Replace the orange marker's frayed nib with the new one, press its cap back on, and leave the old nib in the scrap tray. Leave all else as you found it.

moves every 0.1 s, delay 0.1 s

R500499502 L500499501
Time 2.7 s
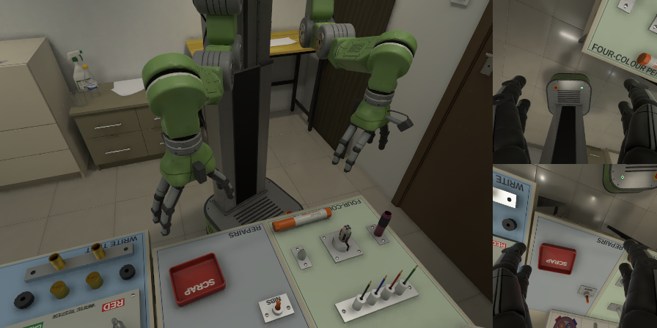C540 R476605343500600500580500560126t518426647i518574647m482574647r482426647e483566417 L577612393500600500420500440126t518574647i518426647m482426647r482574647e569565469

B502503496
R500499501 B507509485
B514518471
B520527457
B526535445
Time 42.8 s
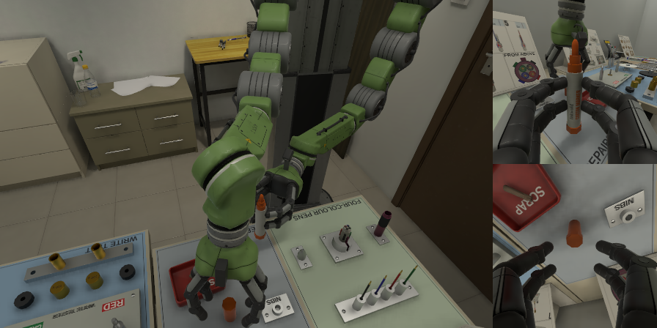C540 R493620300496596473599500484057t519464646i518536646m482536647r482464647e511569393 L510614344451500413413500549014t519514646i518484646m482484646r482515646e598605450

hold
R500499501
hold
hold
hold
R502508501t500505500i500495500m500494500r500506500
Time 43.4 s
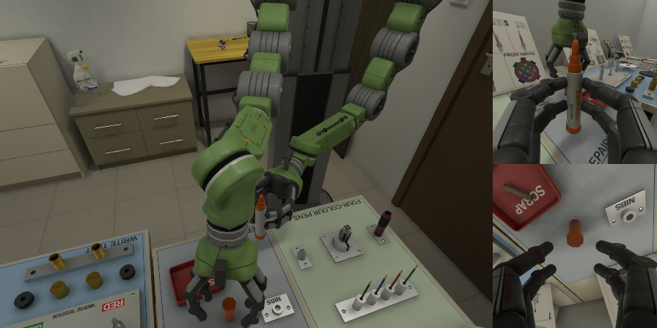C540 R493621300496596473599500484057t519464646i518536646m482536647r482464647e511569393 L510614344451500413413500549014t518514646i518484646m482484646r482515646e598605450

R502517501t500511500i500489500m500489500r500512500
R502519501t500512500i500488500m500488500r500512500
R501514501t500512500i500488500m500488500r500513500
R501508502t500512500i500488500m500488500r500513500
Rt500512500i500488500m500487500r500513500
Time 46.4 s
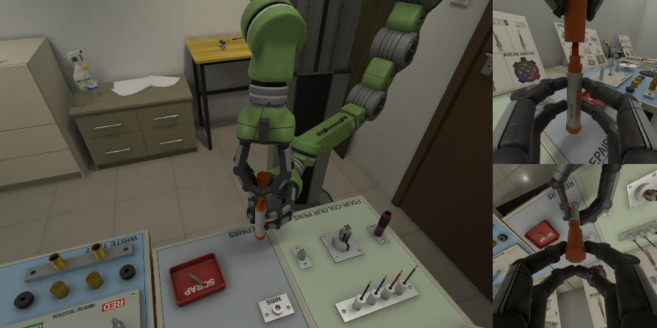C540 R509587337496596473599500485016t519485646i518517646m482506643r482495643e519569419 L510615343451500413413500549014t518514646i518484646m482484646r482515646e598605450

Lt501470483
hold
hold
R500504500
R499508500
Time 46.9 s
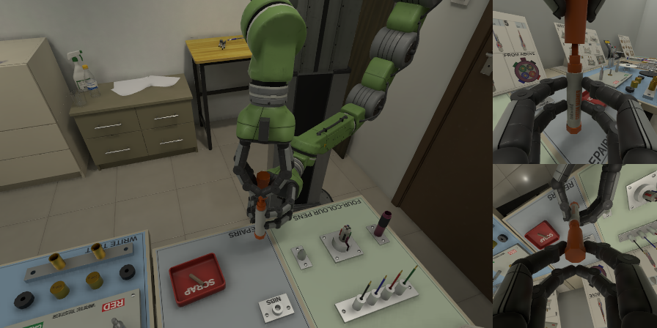C540 R509587338496596473599500485017t519485647i518517647m482506643r482495643e519569419 L510614344451500413413500549014t519514646i518484646m482484646r482515646e598605450

R500510501
R500510501
R501511501
R501510501
R501506502
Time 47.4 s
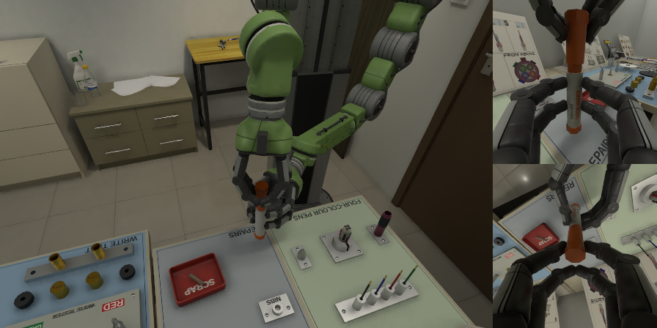C540 R508593337496596473599500485017t519485647i518517647m482506643r482495643e519573420 L510614344451500413413500549014t519514646i518484646m482484646r482515646e598605450

hold
hold
R501505501e500502502
R501510501e500505503
R501511501e500507503
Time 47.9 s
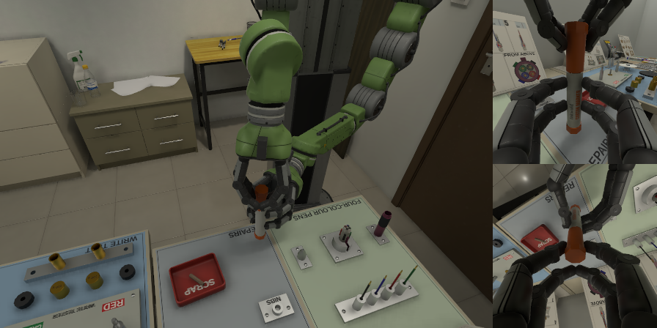C540 R508596337496596473599500485017t518485647i518517646m482506643r482495643e519574421 L510615344451501413413500549014t519514646i518484646m482484646r482515646e598605450

R501510501t500513494i500480492m500490495r500510495e500507502
R501509502t500516493i500477490m500487493r500513493e500506502
R501505502t500518492i500474488m500484491r500516491e500504502
R501499502t500521490i500470485m500480489r500520488e500500500
R501494502t500523488i500466482m500476486r500524485e500497499
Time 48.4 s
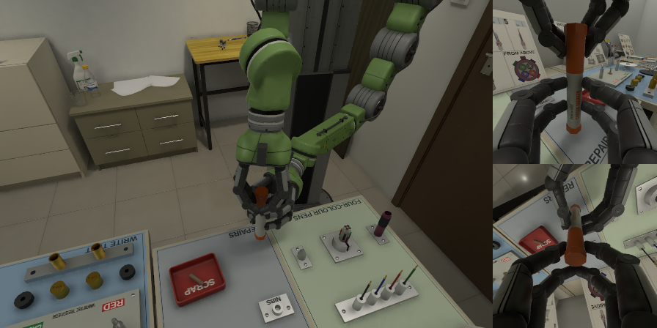C540 R508598337496596473599500485015t518486646i518517646m482506643r482495643e519576421 L510615344451501413413500549014t519514646i518484646m482484646r482515646e598606450

R501490502t500525487i500464481m500474485r500526484e500495498
R501489502m500475485e500494498
R501491502i500465481r500525484e500496499
Rt501524487m500476485e500498499
Rt501523488i500466482m500477486r500524485
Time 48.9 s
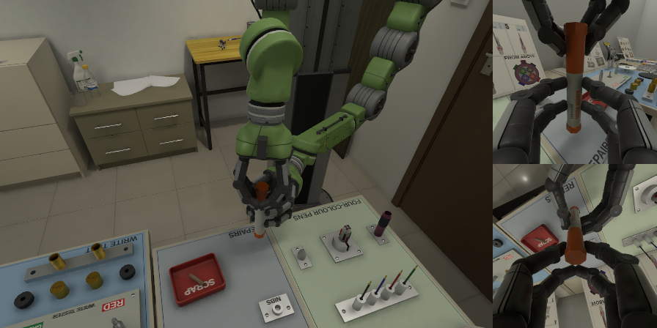C540 R508595337496596473599500485015t518486646i518516646m482505643r482495643e519573421 L510613344451499413413500549014t519514646i518484646m482484646r482515646e598605450

hold
R501496501t500518492i500474488m500483490r500518490
R501499501t500506498i500491497m500494497r500506497
R501501502t500499500i500501500m500501500r500499500
R501500502t500499500i500501500r500499500
Rt500499500i500501500m500501500r500499500
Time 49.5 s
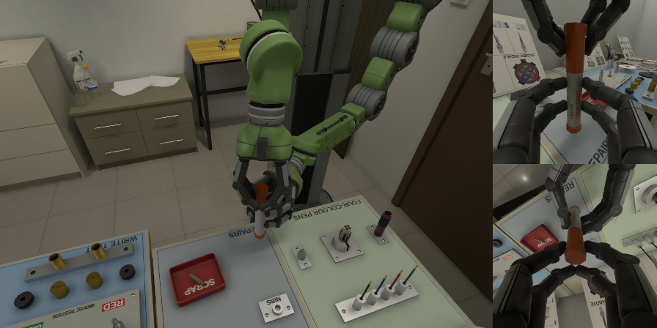C540 R508596337496596473599500485019t518484647i518519647m482507643r482493644e519574421 L510614344451499413413500549014t519514646i518484646m482484646r482515646e598605450

Rt500498500i500501500m500502500r500498500
Rt500495499i500504499m500508500r500493500
Rt500487499i500511499m500516502r500483502
R501498501t500484500i500516500m500522503r500477503
R501491501t500486500i500515500m500521502r500478502
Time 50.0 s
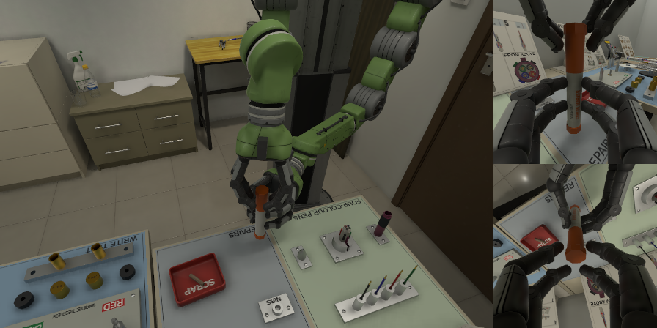C540 R508595337496596473599500485035t518475646i518525646m482517644r482483645e519574421 L510614344451500413413500549014t519514646i518484646m482484646r482515646e598605450

R500483500i500508500m500515501r500485501
R496476496t500497500 L504499502503500498500
R491474490 L507499503507500496500
R483481480r500498500 L510499505511500494500
R476492472 L511499506514500492500
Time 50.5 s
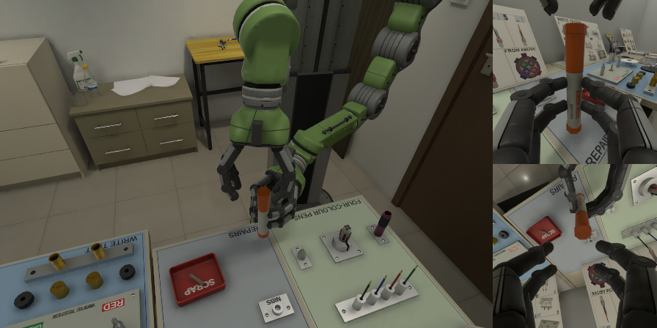C540 R505585334496596473599500485056t518464646i518536647m482535646r482465646e518567417 L512615344452508413413500548014t519514646i518484646m482484646r482515646e599605451

R473497470 L511500507516501491500
R476498473 L511500507516502491500
R482498480 L511501507516503490500
R488498487 L511500508516503490500
R495499495 L512500508516503490500
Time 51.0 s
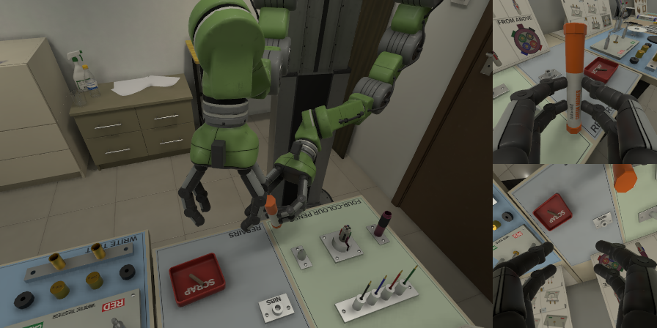C540 R493584320496596474599500485056t518464646i518536647m482535646r482464646e511561403 L518616348454541421414500551014t519514646i518484646m482484646r482515646e602600452

R499499500 L512500506515504490500
L512501506515506490500
R501499501 L512501505515506490500
L512501505514507489500
L511502505514508489500
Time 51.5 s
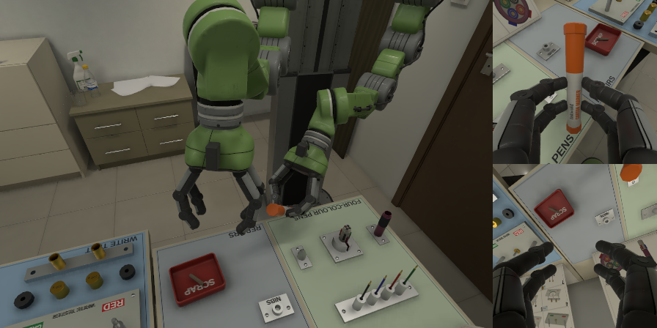C540 R492584319496596473599500485056t518464646i518536647m482535646r482464646e510561402 L524618351457568441419501559014t519514646i518484646m482484646r482515646e600594446

L511502505513509489500
L511501505512509489500
L511502504511510489500
L510502504511511489500
L510502504510511488500
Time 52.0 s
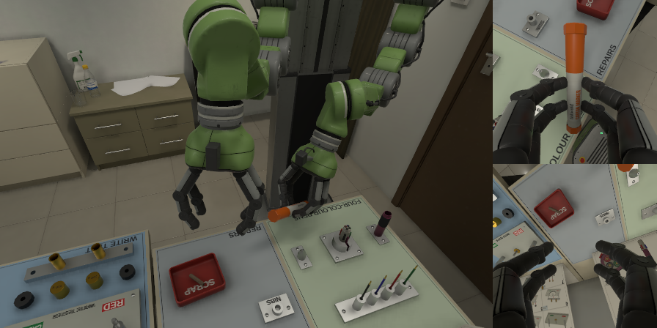C540 R492584319496596473599500485056t518464646i518536647m482535646r482464646e510561402 L530620354465587465432501573014t519514646i518484646m482484646r482515646e596587437

L509502505510511488500
L509502505509511488500t499471483i501542472m501541473r501460473
L509502505508512488500
L509503505507513488500
L508503505507513488500
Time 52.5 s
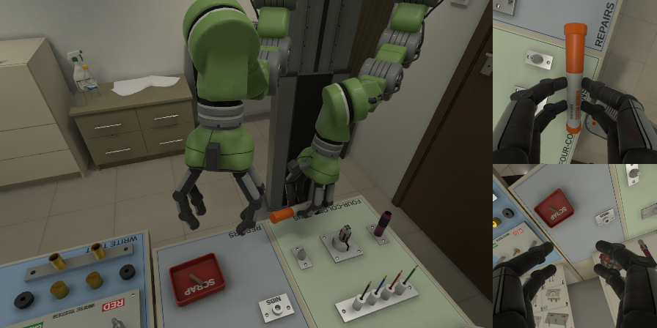C540 R492584319496596473599500485056t518464646i518536647m482535646r482464646e510561402 L535623357482598488452502588014t518514646i518484646m482484646r482515646e590575427

L508503505506512488500
L508505505506512488500
L506516504505509491500
L504525503503506494500
L503525502
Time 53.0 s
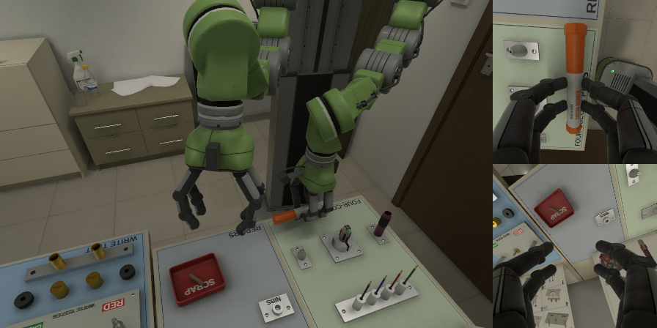C540 R492584319496596473599500484056t518464646i518536647m482535646r482464646e510561402 L539628359499600500468500595014t518514646i518484646m482484646r482515646e586568422

L502517501
L501508501
hold
hold
hold
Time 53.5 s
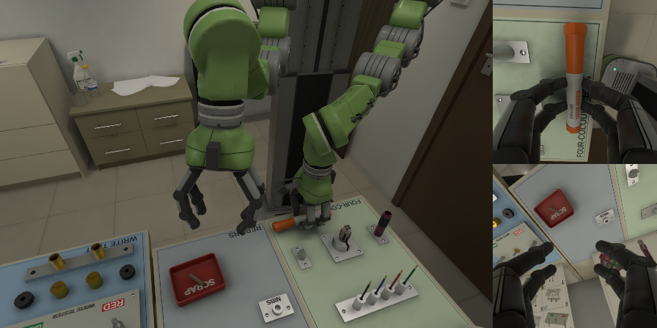C540 R492584319496596473599500485056t518464646i518536647m482535646r482464646e510561402 L539634359499600500470500595014t518514646i518484646m482484646r482515646e585571422

Lt500477489i500534481m500533482r500468482
L502499501t500492497i500513496m500512496r500488496
Lt500501500i500500501m500499500r500501500
L501499502t500501500i500499500
Lt500501499i500498499m500499499r500501499
Lt500502499i500498499m500499499r500501499
Lt500506500i500495500m500495500r500505500
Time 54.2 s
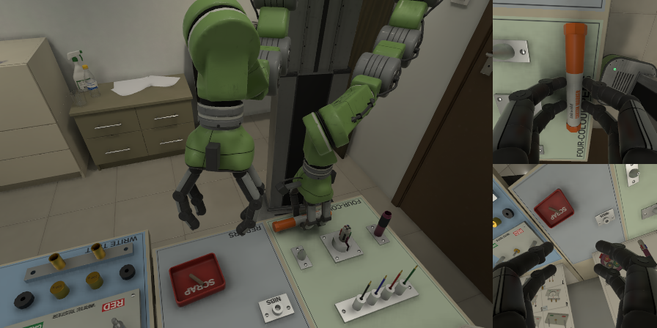C540 R492584319496596473599500485056t518464646i518536647m482535646r482464646e510561402 L539634359500600500470500595019t518517646i518481646m482481646r482517646e585571422

L501497501t500513500i500488500m500487500r500513500
L501489501t500516501i500484501m500483501r500517501
L501478501t500515501i500485501m500484501r500516501
L501465501m500491500
L501457501t500505500m500496500
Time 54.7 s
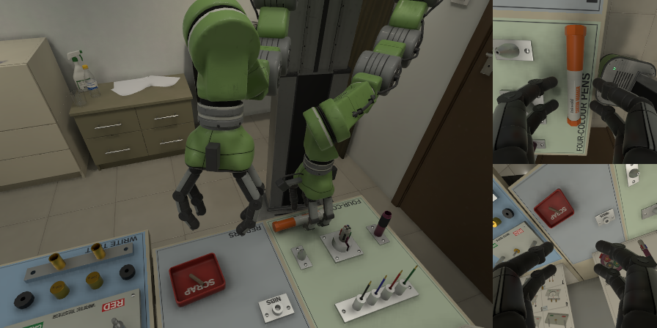C540 R492584318496596473599500485056t518464646i518536647m482535646r482464646e510561402 L539630359500600500470500595050t518533647i518467647m482466647r482532647e585569422

L501453501
L501455501
L501464502
L501475502
L501487501
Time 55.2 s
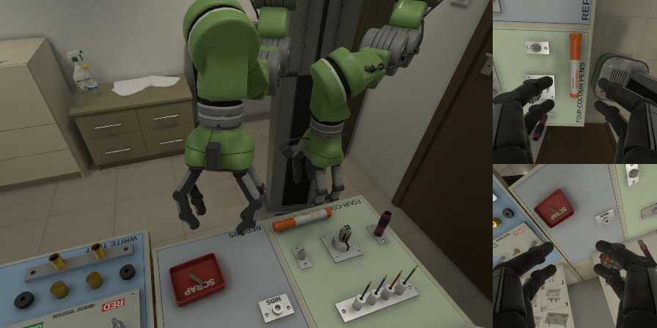C540 R492584319496596473599500485056t518464646i518536647m482535646r482464646e510561402 L539608359499600500470500595060t518538647i518462647m482462647r482537647e585555421

hold
hold
hold
hold
hold
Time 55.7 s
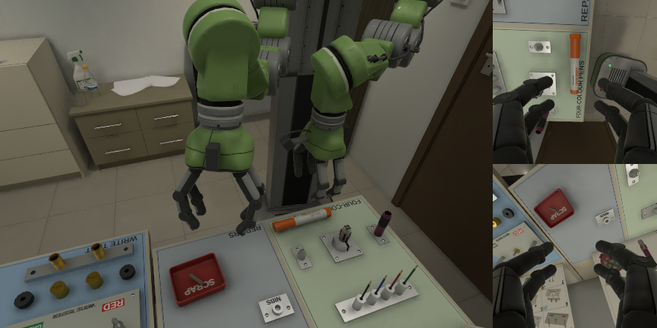C540 R492584318496596473599500485056t518464646i518536647m482535646r482464646e510561402 L539605359500600500470500595060t518538647i518462647m482462647r482537647e585551421

hold
hold
hold
hold
hold
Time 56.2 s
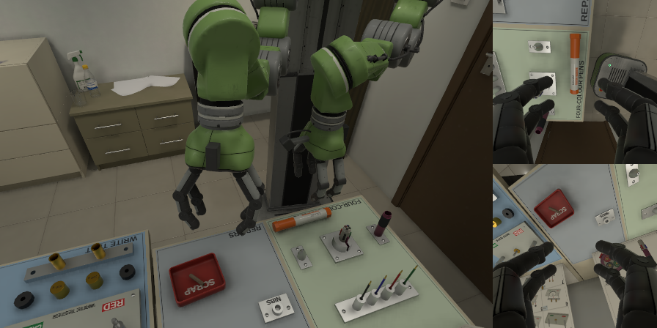C540 R492584319496596473599500485056t518464646i518536647m482535646r482464646e510561402 L539605359500600500470500595060t518538647i518462647m482462647r482537647e585552421

done
